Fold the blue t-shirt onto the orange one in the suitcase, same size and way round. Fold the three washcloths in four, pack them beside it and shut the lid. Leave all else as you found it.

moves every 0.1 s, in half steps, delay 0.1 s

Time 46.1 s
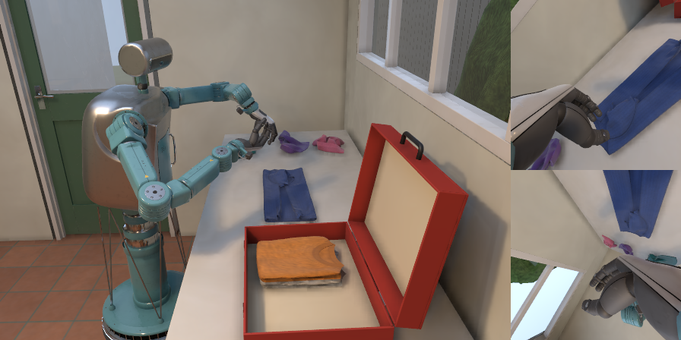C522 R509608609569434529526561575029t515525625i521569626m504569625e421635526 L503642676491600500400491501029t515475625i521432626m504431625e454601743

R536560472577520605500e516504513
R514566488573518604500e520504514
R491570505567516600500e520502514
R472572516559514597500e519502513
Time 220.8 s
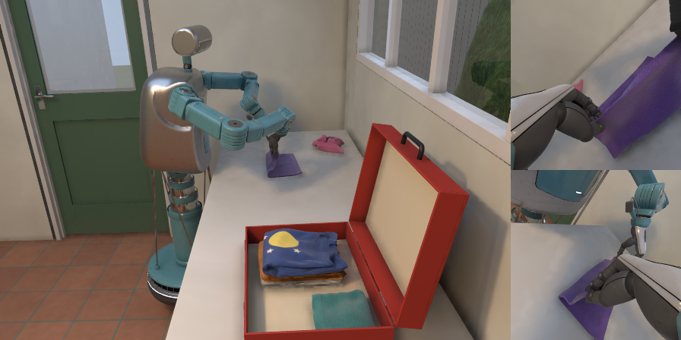C522 R513661684500600500473500596000t515539625i523549625m504553627e475613610 L513664741500600500400500500003t515459622i521442625m505441625e485604813

hold
hold
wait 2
R513500500 L508502503
R525502502 L517502504500500497500
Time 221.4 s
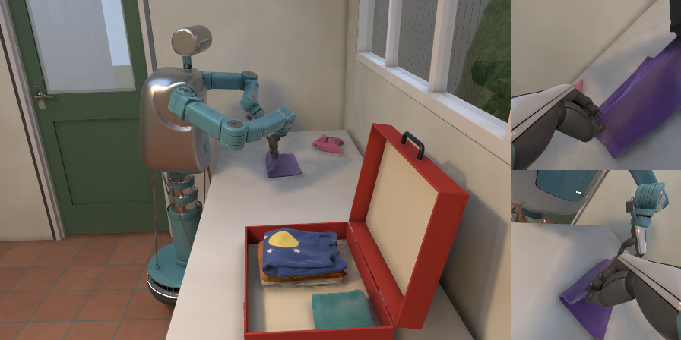C522 R513661684500600500474500596000t515539625i523549625m504553627e475613609 L513664741500600500400500500003t515459622i521442625m505441625e485604813

R534504503500498500500 L522504505
R535504501 L525506505500500497500
R538504504 L528508505500500497500
R539508506497498500500 L528512505500500494500
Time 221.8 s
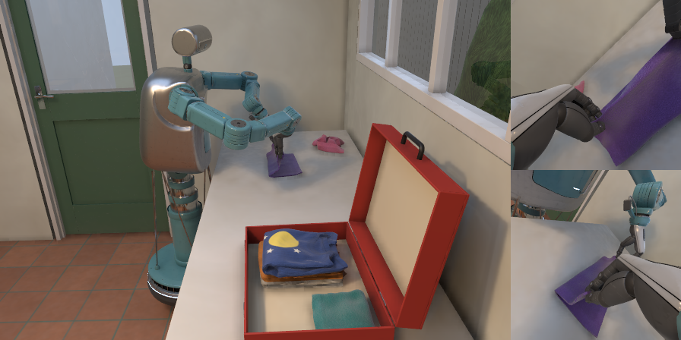C522 R520661685500600500472500596000t515539625i523549625m504553626e479613613 L517665741502600500400502500003t515459622i521442625m505441625e485604813

R541510505 L527514504500500494500e500500497
R541514505500498500500 L527514504500500494500
R538516504500498500500 L525514505500500494500
R535518507499498498500 L524520506500500494500
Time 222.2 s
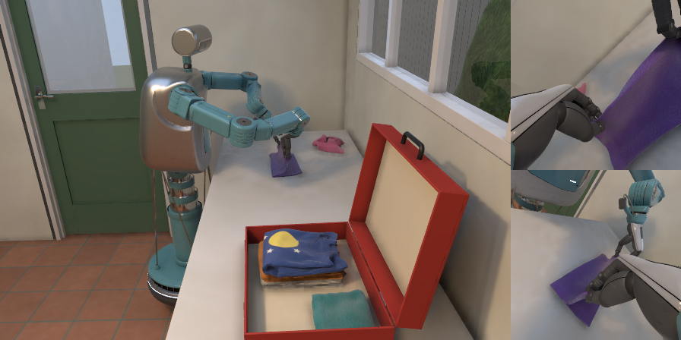C522 R528663686500600500471500596000t515539625i523549625m504553626e483614620 L523667741506600500400506500002t515459622i521442625m505441625e485604812

R535518507499496498500 L524522506500500494500
R533520508499496498500 L522522505500502494500
R533526508500494500500 L521526506500502494500
R531532508500492500500 L518530506500500494500
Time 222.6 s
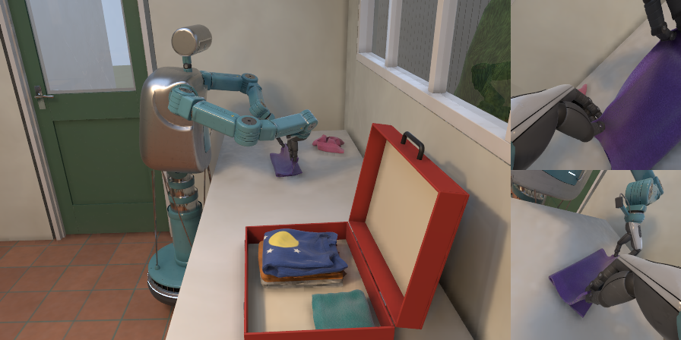C522 R536668688500600500468500595000t515539625i523549625m504552626e489616630 L529671742510599500401510500002t515458622i521442625m505441625e485608812

R522536507499492498500 L512530505499500496500
R514536507499494498500 L507528505499500496500
R506534508499494498500 L501526504
R502532506500494500500 L494526502e499510498
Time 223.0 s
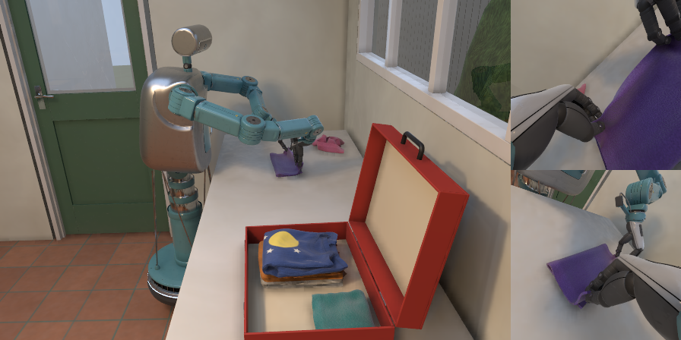C522 R540674689500600500463500593000t515539625i523549625m504552626e491617637 L532677743513599500401513500002t515458622i521442625m505441625e484611811

R500530506500496500500 L491522502
R498526504500498500500 L488518502
R498516501
L496504501
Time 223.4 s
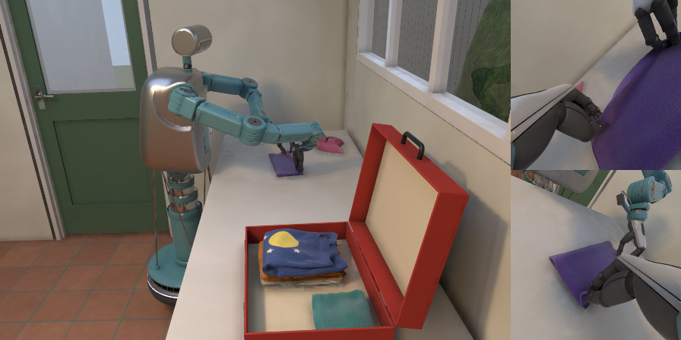C522 R540681690500600500460500591000t515539625i523549625m504552626e491620641 L530681743514599500401514500002t515458622i521442625m505441626e484613811

L500502500
L500502500
hold
hold
R497498500
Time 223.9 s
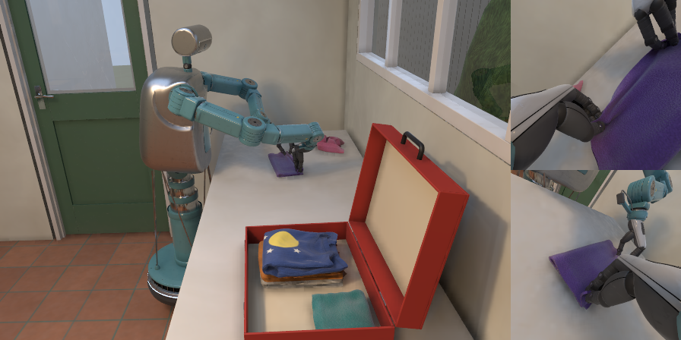C522 R540681690500600500460500592000t515539625i523549625m504552626e491620641 L530682743514599500401514500002t515458622i521442625m505441626e484613811

R494494500
R490492498
R489494496
R489498496e496496483
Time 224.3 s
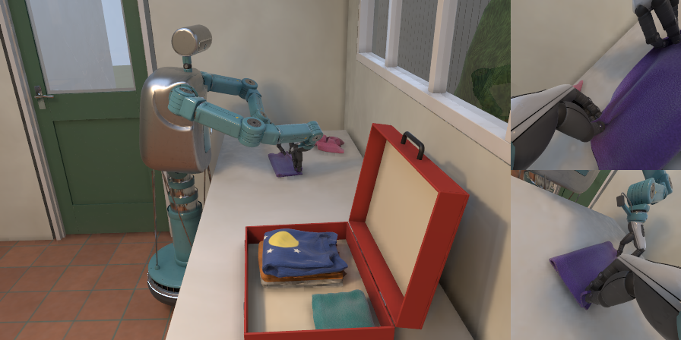C522 R539680690500600500460500592000t515539625i523549625m504552626e490620638 L530682743514599500401514500002t515458622i521442625m505441626e484613811

R489504499e497496487
R490506498
R492510497
R494506500500498500500
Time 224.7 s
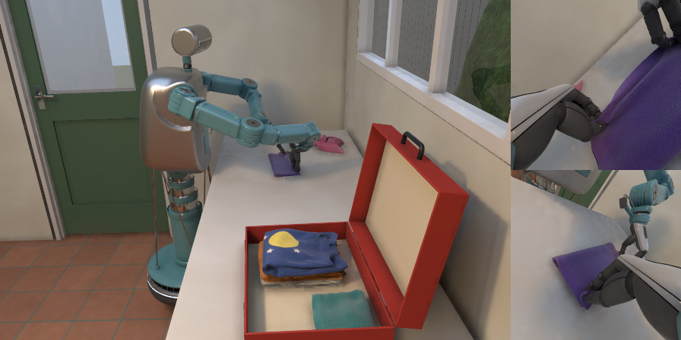C522 R537681689500600500460500592000t515539625i523549625m504552626e489620636 L530682743514599500401514500002t515458622i521442625m505441626e484613811

hold
hold
hold
R502502496t503526490i496486494m500492496 L503500500500500503500t502486495i499514495m500508497
R503502495t502517494i497492496m500495497 L506500500501500504500t501495498i499507497m500504498
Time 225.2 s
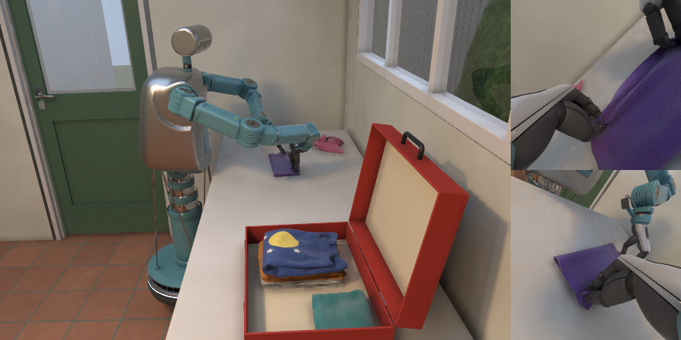C522 R536681689500600500459500591000t515539626i524549625m504552626e489620636 L530682743513599500401513500003t515458622i521442625m505441626e484613811

R503502495t501502498i497504500m500504499 L508500501500500506500t500506501i500499499m499499499
R502502493t501503499i497505501m500500499 L507500499500500506500t500509502i500497500m499498499
R502500493t503497499i499511500m500505500 L507500502500500506500t500513502i500494500m500494499
R503500495t504502499i499508500m500501500 L506500500501500507500m500496501
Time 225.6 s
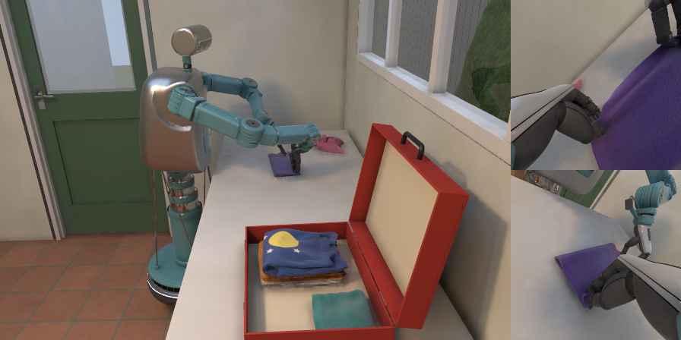C522 R537681688500600500459500591001t513537625i522552626m504555625e489620636 L531682743509600500400509500013t516466624i521438625m504439625e484612811

R503500495t504496499i498512497m500507500 L507500499501500507500t499512501i500494500m500494501
Rt503498499i499507498m500504500 L507500499500500506500i500498501m500497501
R502502496t502492499i500506500m500509499 L507500499500500506500t499510500i500496500m500495500
R503500495t499495501i501502502m500508500 L507500499500500506500t500507500i500498500m500498500
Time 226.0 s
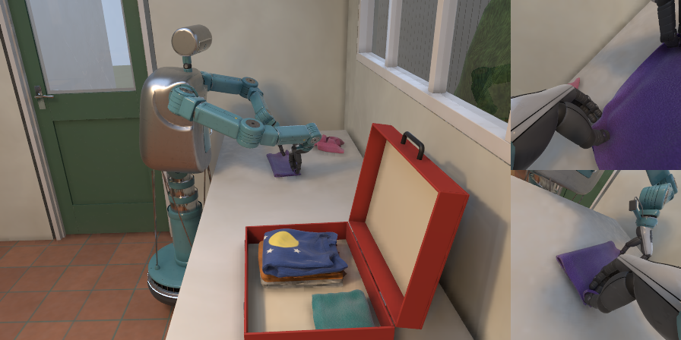C522 R537681687500600500459500591012t517535624i520563624m504561625e489620636 L533682743504600500400504499030t515477624i521433626m504433626e485611810

R503500495t498491501i501506502m501513500 L507500499500500506500t500508500i500495500m500495500
R503498495t499495500i501503500 L506496500500500506500
R502486496t499491500i500508500m500508500 L506478500t501507500i500494500m500494500
R503472495t500497500i500502500m499498501 L508458501500502503500t501502500i500497500e505470506
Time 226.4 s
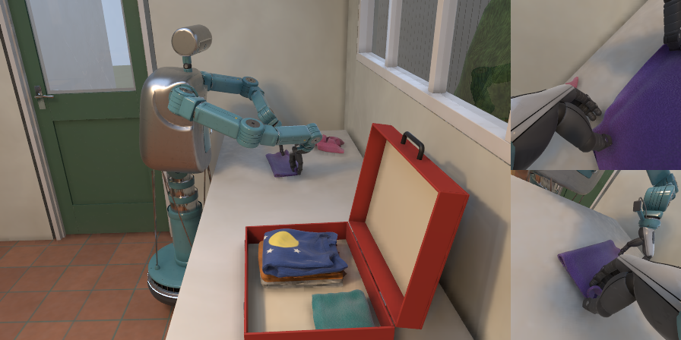C522 R538680686500600500459500591030t515526624i521568625m505573625e489619635 L534680743500600500400500499043t515485624i521427626m504428626e485610810

R502462496500502500500t500493500i500506500m499501500 L506448500500508500500t500499500i500496500m500496500e503462510
R500460494500504500500t500494500i500506500m500503500 L502448499500516500500t500496500i500498500
R494456500500508500500 L499452498500522500500
R490458503501514502500 L499454498500526500500
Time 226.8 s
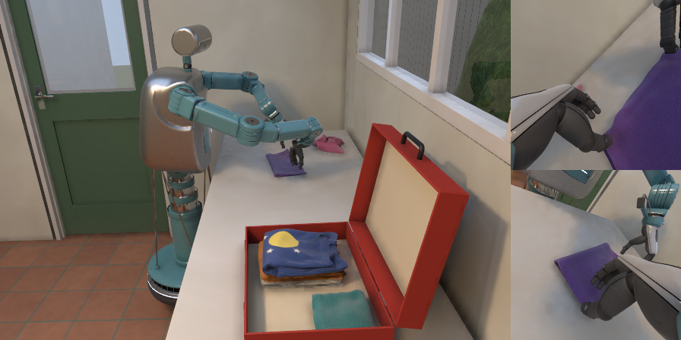C522 R538672685500600499462501592042t515519624i521575625m504576625e489616631 L534669743500600500400500510045t515483624i521424626m504424626e485602813

R482458507500518500500 L496456498500528500500
R474460509500518500500 L493462498500528500500
R467464510500518500500 L490470498500528500500
R464468513501516502500 L487478498500526500500
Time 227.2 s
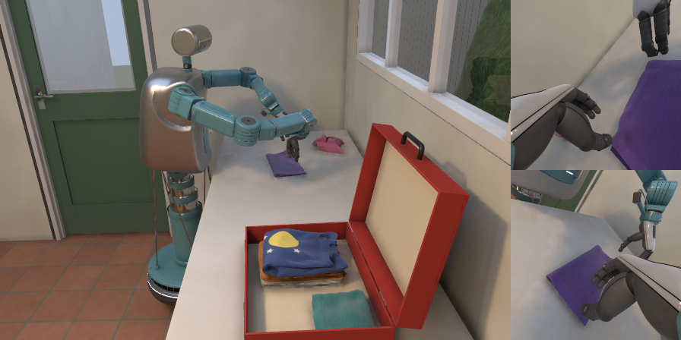C522 R533663687500600499474501597043t515518624i521576625m504576625e485614623 L533661743500600500405500530044t515483624i521424626m504424626e484597817

R463474516501514502500e483490467 L487486498500522500500
R468480514501512502500e487488472 L489492499500518500500
R481490508 L493498498
R494496502500502500500
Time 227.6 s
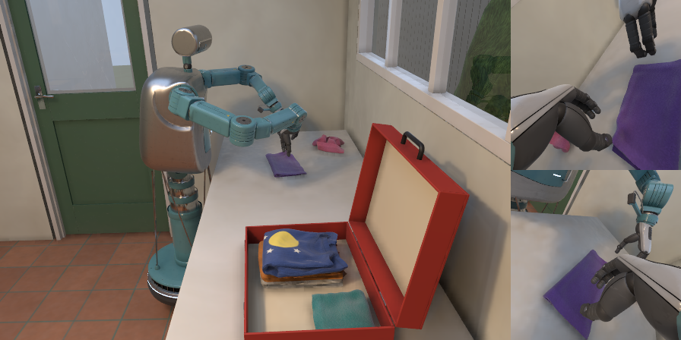C522 R526659690500600500482500598043t515518624i521576625m504577625e483612618 L531659742501600500409501542044t515483624i521424626m504424626e482596820

R499500498 L500500500
hold
hold
R495502507 L503500500500508500500e500490500
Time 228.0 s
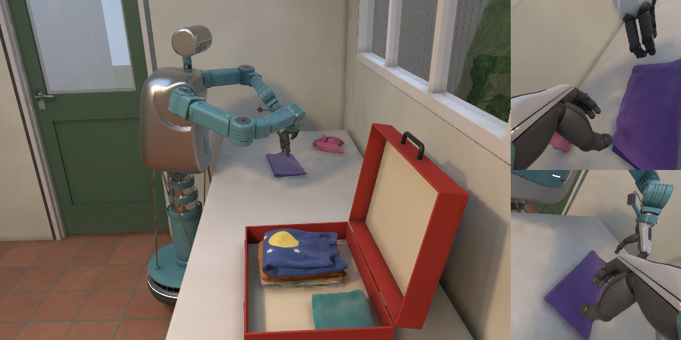C522 R526659690500600500482500598043t515518624i521576625m504577625e483612618 L531659742501600500409501542044t515483624i521424626m504424626e482596820

R488504513500502500500 L504500499500516500500
R482506518 L504500499500520500500
R480506517500502500500 L506502498500520500500
R480508520500502500500 L506502495500522500500
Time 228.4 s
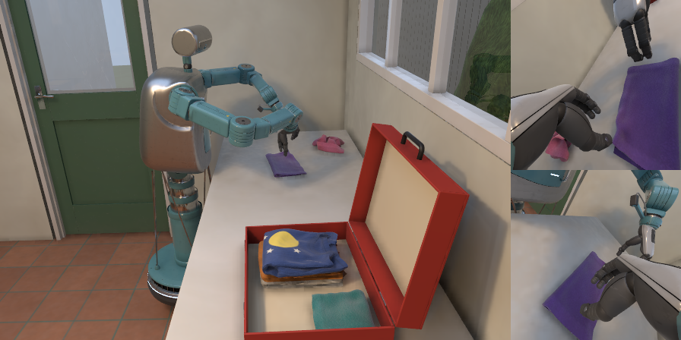C522 R523660692500600500483500599043t515518624i521576625m504577625e482613618 L531659742501600500414500552044t515483624i521424626m504424626e482595820

R481508521500504500500 L505502493500524500500
R481510524 L506504492500526500500
R482510526500504500500 L508504491500526500500
R484512527 L507506489498528501500
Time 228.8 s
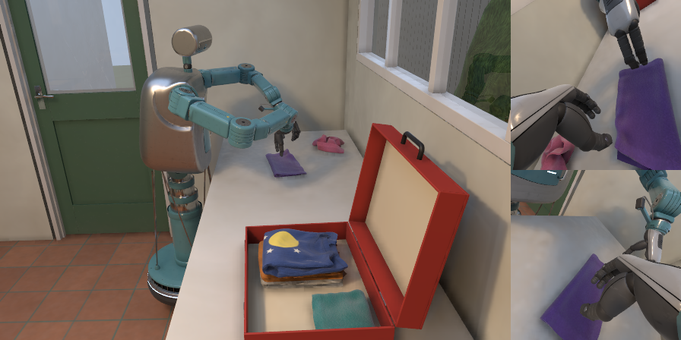C522 R519662698500600499486501599043t515518624i521576625m504577625e482614618 L533660740500600500426500568044t515483624i521424626m504424626e483594820

R487514527502504499500 L505506488500530500500
R489514530 L504508483500530500500
R490516532 L504508480500530500500
R493518535500502500500 L504510480500530500500
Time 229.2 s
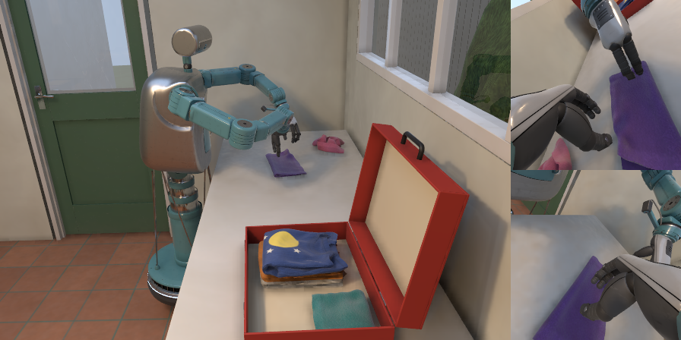C522 R516665704501600500488500599043t515518624i521576625m504577625e483616621 L534661737500600500443500582044t515483624i521424626m504424626e484595817

R493518538 L504510480500532500500
R494520536 L506510479500532500500e510514475
R495520534 L505512475500530500500
R495522528500502500500 L504518468500528500500
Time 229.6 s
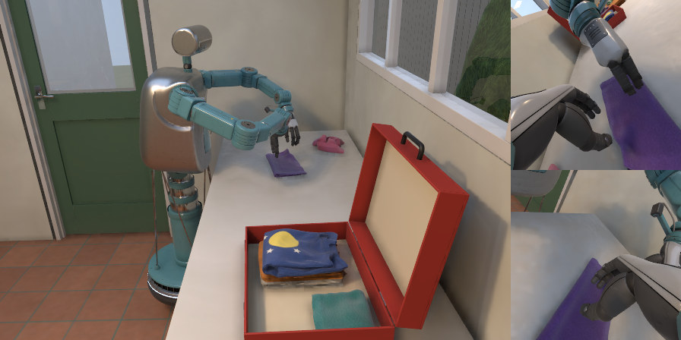C522 R515669712500600500489500599043t515518624i521576625m504577625e485619626 L535664732500600500462500593044t515483624i521424626m504424626e487599811

R497522524 L503524458500528500500
R499522517 L502530451500526500500
R499522511 L502532451502526499500
R500524506 L500534460502522499500
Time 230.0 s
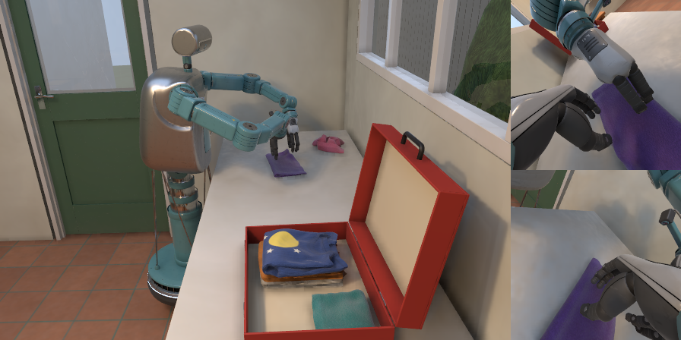C522 R515674715500600500490500599043t515518624i521576625m504577625e486622630 L536669723500600500481500598044t515483624i521424626m504424626e489606800

R500524506 L501538473499518498500
R501524504500502500500e501504504 L501544483499512498500
R500522503 L501546492
R500520500 L500536497
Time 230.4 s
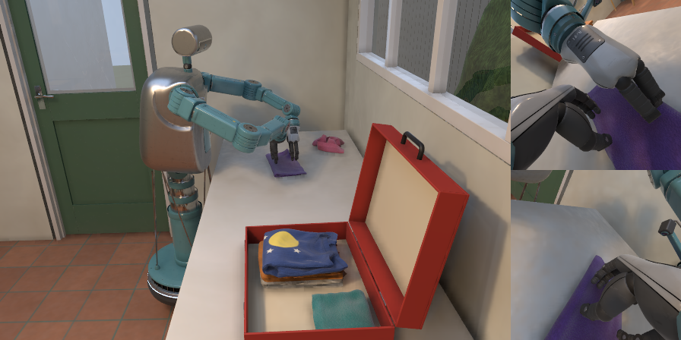C522 R515679716500600500491500600043t515518624i521576625m504577625e486623631 L536678719500600500491500600044t515483624i521424626m504424626e490613793

R500518500 L500522500
R500514500 L500514500
R500512500 L500512500
R500510500 L500510500
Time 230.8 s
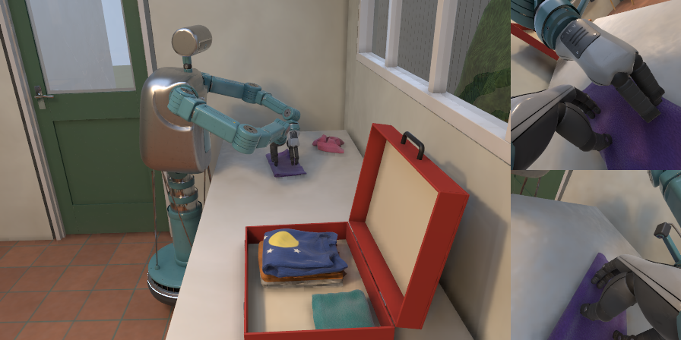C522 R515682716500600500491500600043t515518624i521576625m504576625e485625631 L536682718500600500490500600044t515483624i521424625m504424626e489615792

R500510500 L500510500
hold
Rt501499500
Rm500500501
hold
Lm500499500
Rt500501500i500499500 L501508502t500498500i500501500m500501500
R500508497t501511499i500494499m500497499 L501510502t500489498i500506499m500503499
Rt502520496i500487497m500494498 Lt501480496i499512498m500507499
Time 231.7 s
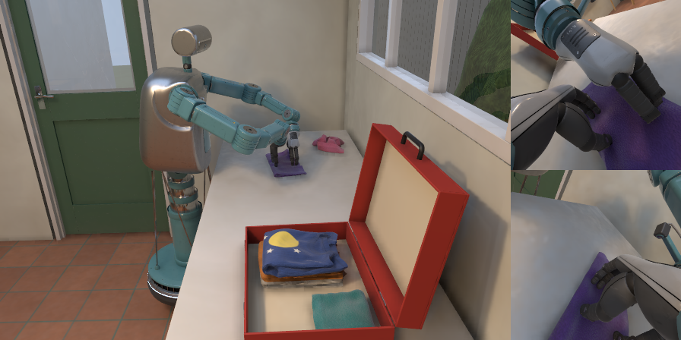C522 R515682717501600500491500600043t515518624i521575625m504575625e485625631 L536682718500600500490500600043t515483624i521425625m504425625e489616792

Rt502526493i500483496m500491497 Lt502473493i499517496m500509498
R499508498t502522494i499485497m500491499 Lt502479494i499515496m500508498
Ri499490498m500493499 Lt501485496i500512497m500507499
Rt501509498i500492498m500494500 Lt501489497i500510498m500506500
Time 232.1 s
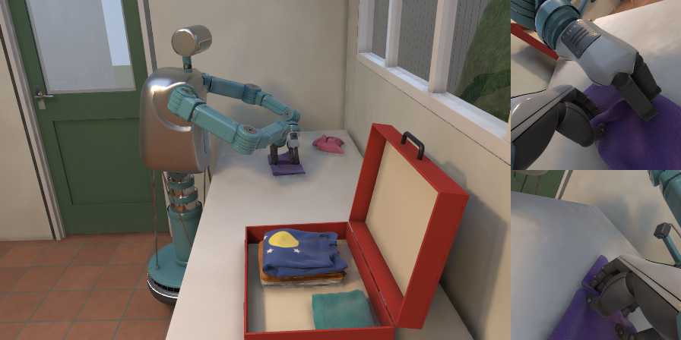C522 R515683716500600500491500600007t516541619i521560622m504566623e485625631 L536683718500600500490501600012t517463620i521437623m504434623e489616792

Rt501508498i500492498m500494500
Lt501487496i499511498m500505500
Rt501509497i500491498m500495499 Lt501486495i499511497m500505499
Rt501510496i500489497m500494499 Lt501485494i499512496m500506499
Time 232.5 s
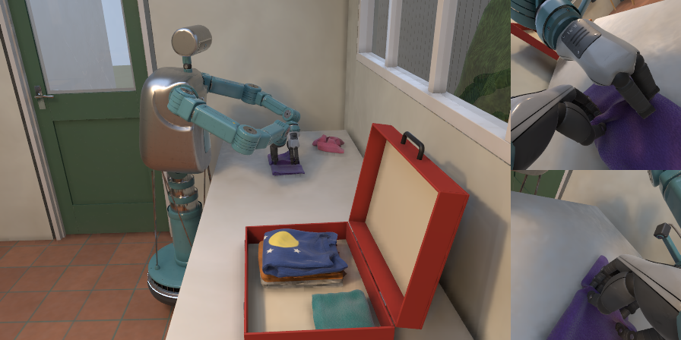C522 R515683717501600500491500600004t516542620i521559623m504562623e485625631 L536683718500600499490501600008t517462622i521440624m504439623e489616792

Rt501511496m500494499 Lt501484494i500513496m500506499
Rt501513495i499488496m500494499 Lt501483494i500513496
Rt501514495i499487496m500494499 Li500513496m501505499
Rm500495498 Lt501482493i499514496m501505499
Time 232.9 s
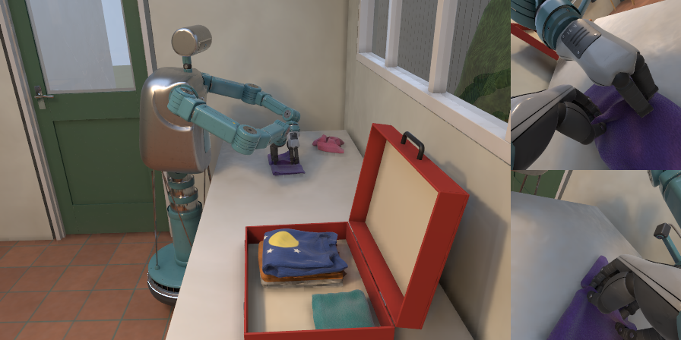C522 R515683717501600500491500600001t516542621i520558624m504558623e485625631 L536683718500600499490501600006t517462622i521440624m504441623e489616792

Rt502515494i500486495m501495498 L500508503t501481492i499515495m500506498
Rt502516493i500485494m501495498 Lm500506498
Lt501480492m500506498
Li499515494
Rm500495498
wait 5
R499498498 L500500503e501490502
R497488497 L498490504
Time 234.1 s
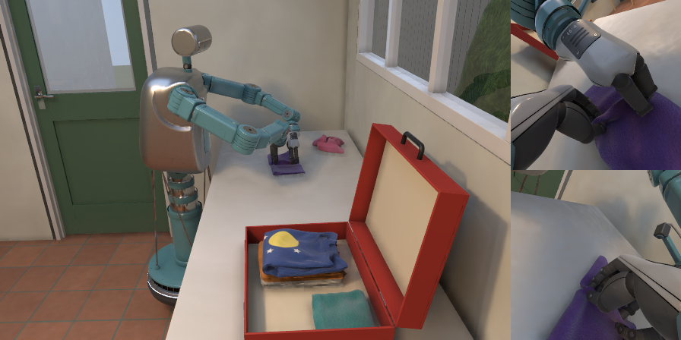C522 R515682717501600500491500600000t517542621i522558624m505556623e485625631 L536682718500600500491500600006t517462623i520441624m504442623e489615792

R496478498 L498480504
R496470501 L498470501m500506498
R498466501 L497464500
R497464500 L497464500t501479491i500515494
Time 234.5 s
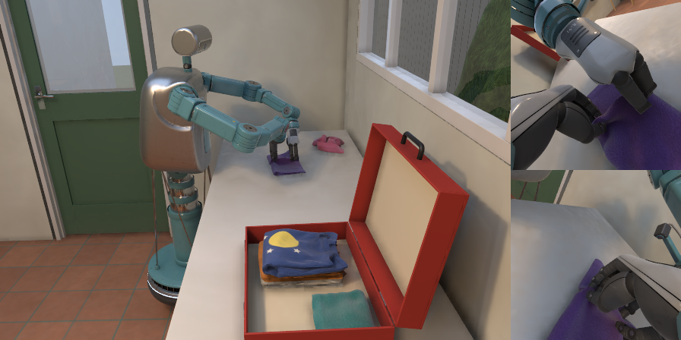C522 R514677716500600500490500600000t517542621i522558624m505556623e486622630 L535677718500600500490500600005t517462623i520441624m504443624e490611794

R497462500 L497464500500502500500
R496462501501502502500t501517493 L496462501
R496464501 L496462501
R497464503m500495498 L497464500
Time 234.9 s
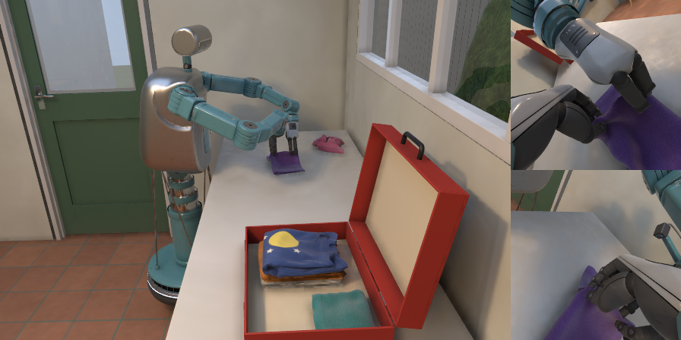C522 R513670717500600500491500600000t517543621i522558625m505556623e486620629 L535670719501600500491500600005t517462623i521442624m504443624e490608796

R497466503i498484494 L496466498e504476505
R497468500 L497468500e504476505
R497472500 L497472500
R497478500t501517492m500495498 L498478501501502502500
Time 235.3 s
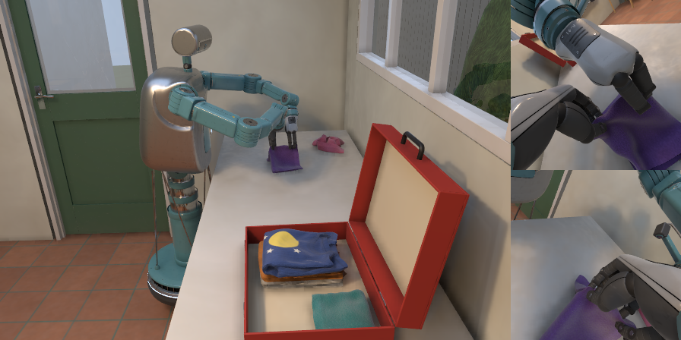C522 R513662717500600500491500600000t516542622i521558625m504555623e487616628 L534662718500600500491500600005t517462623i521442624m504443624e491603798

R498488501 L498488501
R500496500 L500496500i499515494
Rt502518492m500495498
hold
R500500500i499484493
